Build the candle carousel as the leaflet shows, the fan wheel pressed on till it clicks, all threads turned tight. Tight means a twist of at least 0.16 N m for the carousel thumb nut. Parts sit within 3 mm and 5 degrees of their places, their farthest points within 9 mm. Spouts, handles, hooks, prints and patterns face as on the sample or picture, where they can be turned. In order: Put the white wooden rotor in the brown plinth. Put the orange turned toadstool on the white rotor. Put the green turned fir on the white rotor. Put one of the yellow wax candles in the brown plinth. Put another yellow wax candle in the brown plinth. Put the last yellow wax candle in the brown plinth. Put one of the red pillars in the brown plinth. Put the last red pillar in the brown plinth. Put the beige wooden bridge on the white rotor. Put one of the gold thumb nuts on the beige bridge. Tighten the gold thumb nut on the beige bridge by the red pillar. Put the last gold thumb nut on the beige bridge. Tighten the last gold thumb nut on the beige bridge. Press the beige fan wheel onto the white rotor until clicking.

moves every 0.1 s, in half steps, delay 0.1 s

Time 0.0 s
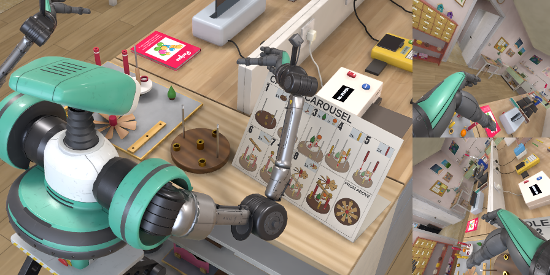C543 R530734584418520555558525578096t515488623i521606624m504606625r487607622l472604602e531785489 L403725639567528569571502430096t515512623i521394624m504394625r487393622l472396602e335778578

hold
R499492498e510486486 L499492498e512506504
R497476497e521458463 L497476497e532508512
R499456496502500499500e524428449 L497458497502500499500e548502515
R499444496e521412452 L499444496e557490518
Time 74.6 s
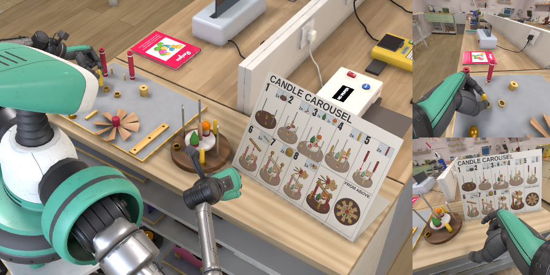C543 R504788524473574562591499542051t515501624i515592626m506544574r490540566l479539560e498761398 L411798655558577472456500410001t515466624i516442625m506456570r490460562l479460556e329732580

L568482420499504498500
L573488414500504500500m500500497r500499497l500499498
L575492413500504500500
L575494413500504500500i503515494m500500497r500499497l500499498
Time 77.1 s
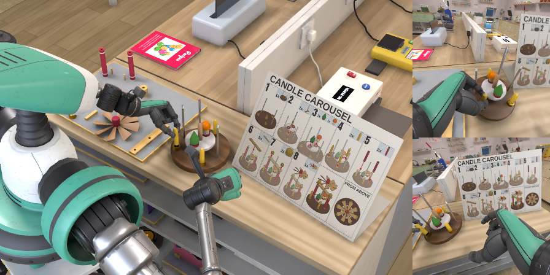C543 R504788524473574562591499542051t515501624i515592626m506544574r490540566l479539560e498761398 L475796581555576466447500415002t516465624i517442625m506455563r489457556l478458551e357735594

L499514503
L500516500
L500516500
L499512498
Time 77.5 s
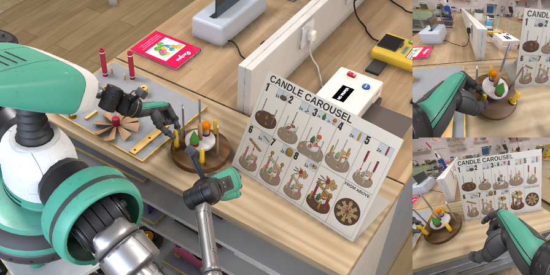C543 R504788524473574562591499542051t515501624i515592626m506544574r490540566l479539560e498761398 L475799581554577465447499415002t516465624i517442625m506455563r489457556l478458551e357736594

hold
hold
L500502500
hold
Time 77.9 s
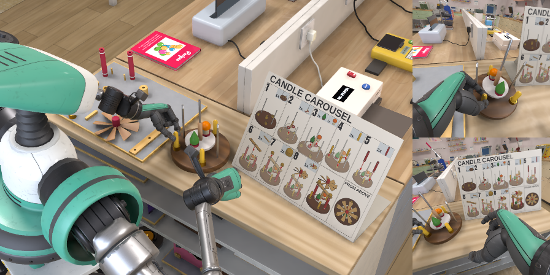C543 R504788524473574562591499542051t515501624i515592626m506544574r490540566l479539560e498761398 L475800581554577465447499415002t517466624i517442625m506455563r489457556l478458551e357736594

L500508500t502477491i503521491
L499518498t502475490i503523490
L499524498500500500500t503475489i504524490
L499526498
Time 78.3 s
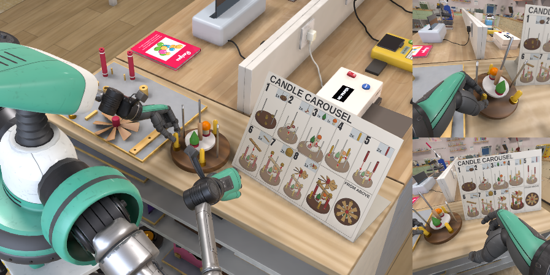C543 R504788524473574562591499542051t515501624i515592626m506544574r490540566l479539560e498761398 L475802581554577466447499415001t517465624i517442625m506455563r489457556l478458551e358737594

L497524499
Lt501475490i504524489
L498516501
L500506500
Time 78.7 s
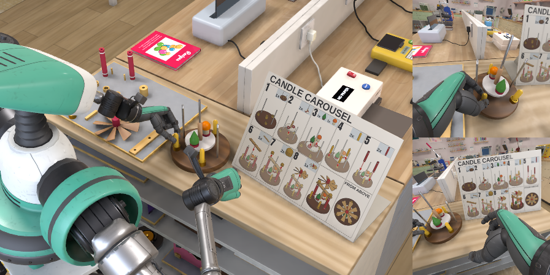C543 R504788523473574562591498542051t515501624i515592626m506544574r490540566l479539560e498761398 L475802581555576466447500415001t518465624i517443625m506455563r489457556l478458551e358738594

L499502498
hold
hold
hold
Lt501487496i502513495
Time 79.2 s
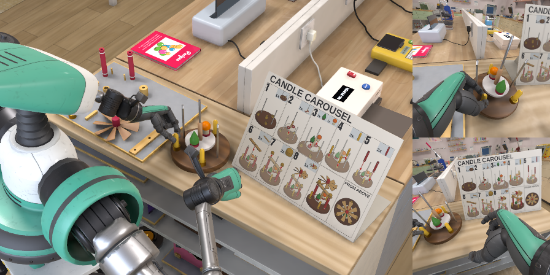C543 R504788524473574562591499542051t515501624i515592626m506544574r490540566l479539560e498761398 L475802581554577466447499415002t517465624i517443625m506455563r489457556l478458551e358737594

Lt500501500i500501500
Li500499500
Lt500501500i500499500
Lt500502500i500498500
Lt500503500i500498500
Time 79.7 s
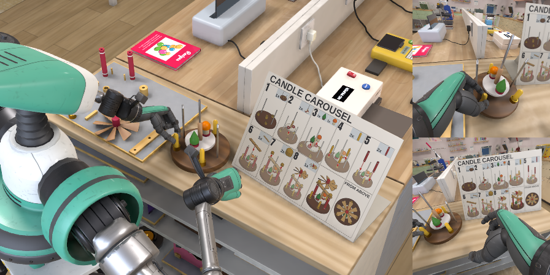C543 R504788524473574562591499542051t515501624i515592626m506544574r490540566l479539560e498761398 L475802581554577466447499415005t517467624i517440626m506455563r489457556l478458551e358737594

Lt499508500i499491500m500502503r500501504l501502502
Lt498513500i498485499m500501503r500501503l501502503
Lm500501507r500502507l501502506
Li500493500m500500506r500501504
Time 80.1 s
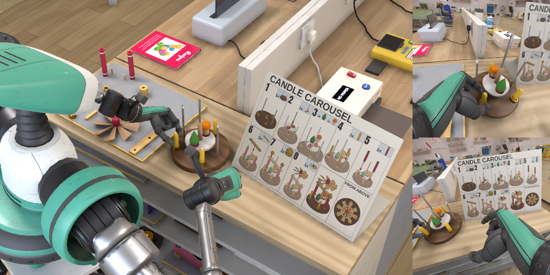C543 R504788524473574562591499542051t515501624i515592626m506544574r490540566l479539560e498761398 L475803581554577465447499415019t516477624i515429625m506456566r490458559l478460553e358737594

Li500498500m500500506
Lm500500505r500500502l500500502
L491494508l500500502
L472486523500498500500r500500502
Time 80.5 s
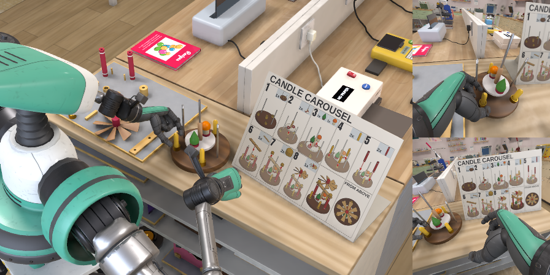C543 R504788524473574562591499542051t515501624i515592626m506544574r490540566l479539560e498761398 L474802581554577465447499415026t515481624i515425625m506456574r490459564l478461558e357737594

L456478547500494500500r500500502l501500502
L443474571501490502500
L443472590502486503500
L447472600502484503500
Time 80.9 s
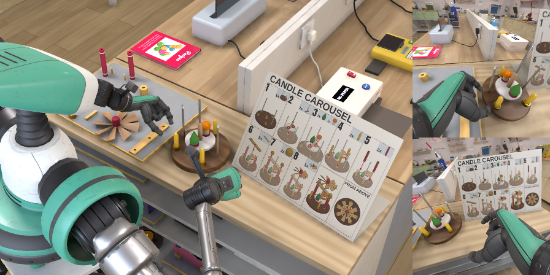C543 R504788524473574562591499542051t515501624i515592626m506544574r490540566l479539560e498761398 L466798592555577469452499412026t515482624i515425625m506456574r490459565l479461560e349735592

L451472602502484503500
L452472604502482503500
L453472603502480503500
L453474603502480503500
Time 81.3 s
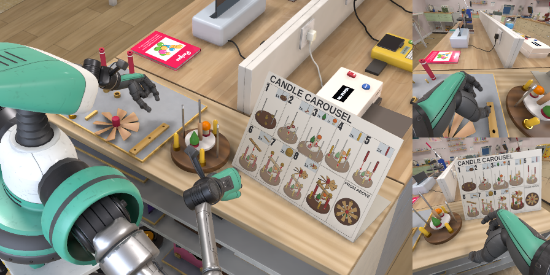C543 R504788524473574562591499542051t515501624i515592626m506544574r490540566l479539560e498761398 L455792615557579477464499407026t515482624i515425625m506456574r490459566l479461560e338731586

L454472604503480505500
L453474603503480505500
L453474602503478505500
L453474603502478503500
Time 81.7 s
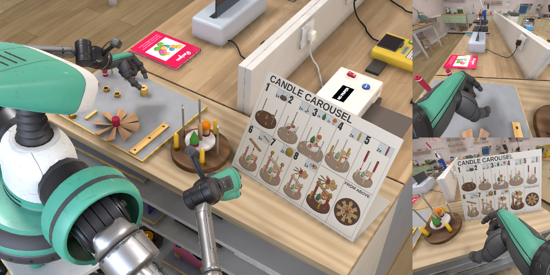C543 R504788524473574562591499542051t515501624i515592626m506544574r490540566l479539560e498761398 L445787636557581487478500403026t515482624i515425625m506456574r490459566l479461560e336730585

L454472604502480503500
L454472604500482504500
L454476604500484504500
L456478603502484503500
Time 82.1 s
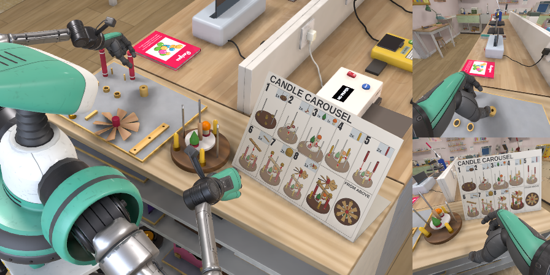C543 R504788524473574562591499542051t515501624i515592626m506544574r490540566l479539560e498761398 L436781657556583494490500400026t515482624i515425625m506456574r490459566l479461560e338730586

L464488586502488503500
L480502558502492503500e520496513
L494512528501496502500e514496510
L502514511e510498505
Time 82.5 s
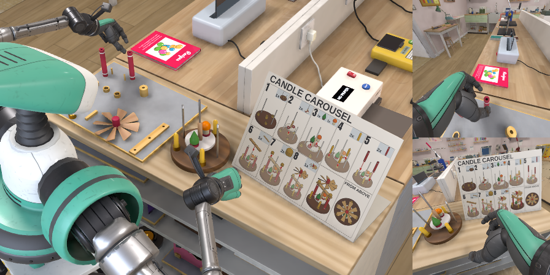C543 R504788524473574562591499542051t515501624i515592626m506544574r490540566l479539560e498761398 L431781671555584498496500400026t515482624i515425625m506456574r490459566l479461560e342729589

L501514502500498500500e504502502
hold
L500500500
hold
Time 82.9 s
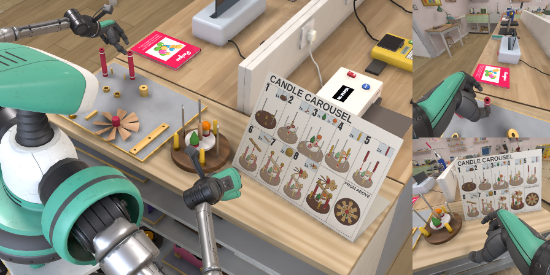C543 R504788524473574562591499542051t515501624i515592626m506544574r490540566l479539560e498761398 L431783671555584498497500400026t515482624i515425625m506456574r490459566l479461560e342730589

hold
L504514500t500495500i500504500
L509526499
L511534498t500495500i500504500
L511532498t500496500i500504500
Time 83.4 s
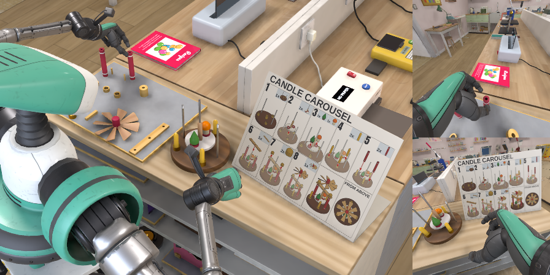C543 R504788524473574562591499542051t515501624i515592626m506544574r490540566l479539560e498761398 L433787671555584498497500400020t515477624i515428625m506456574r490459566l479461560e344730590

L509526499t500496500i500504500
L504516500t500496500i500504500
Lt500496500i500504500
L500500500t500496500i500504500
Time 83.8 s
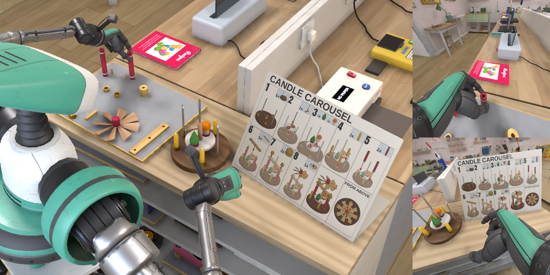C543 R504788524473574562591499542051t515501624i515592626m506544574r490540566l479539560e498761398 L434791671555584498497500400013t516473624i515433625m506456574r490459566l479461560e346731591

Lt500496500i500504500
Lt499496500i500504500
Lt499496500i500504500
Lt499496500i500504500
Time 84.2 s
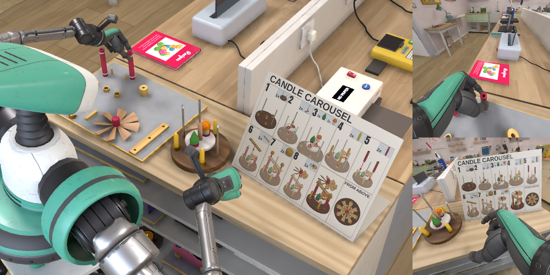C543 R504788524473574562591499542051t515501624i515592626m506544574r490540566l479539560e498761398 L434791671555584499497500400006t515468624i515437625m506456574r490459566l479461560e346731591

Lt500495500i500505500
L500492500t501496499i501504499
L502478499t501490497i501510497m500500497r500500498l500500498
L512462493t502484494i503515494r500500497
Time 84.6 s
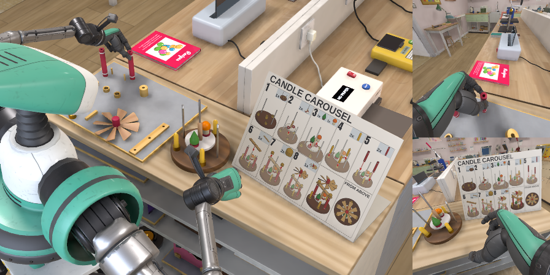C543 R504788524473574562591499542051t515501624i515592626m506544574r490540566l479539560e498761398 L434789671555584499497500400004t515467625i516439626m506456574r490459565l479461560e345731590

L528452480500498500500t502483494i503516494m500500497l501500497
L549450465t501482494i503517494m500500497r500500497
L569454452500496500500m500500497r500500497l501499497
L584462442500496500500m500500497
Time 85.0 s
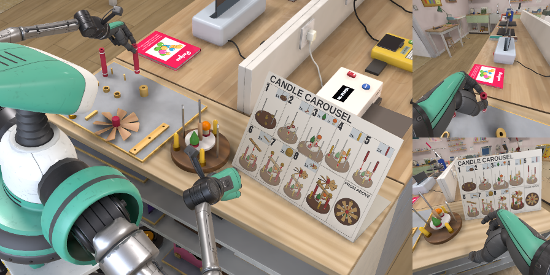C543 R504788524473574562591499542051t515501624i515592626m506544574r490540566l479539560e498761398 L442780665555583499499500400003t515465624i516439625m507456570r490459562l479461556e346729591

L589468439500496500500t502483494m500500497r500500497l500500498e538488516
L590472436500496500500m500500497l500500498e549486519
L590472436500494500500
L586472434498494501500m500500497r500499497l500499498
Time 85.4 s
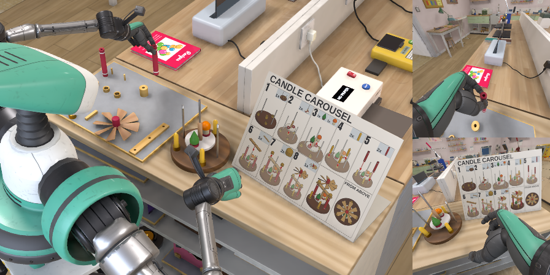C543 R504789524473574562591499542051t515501624i515592626m506544574r490540566l479539560e498761398 L460774652555583502502500400003t515465624i516439625m507456566r490459559l479460554e355727594

L585470432497496499500
L580472428497496499500
L576472422499494498500m500499498r500499499l500499499e557484509
L571470418500494500500e563478506
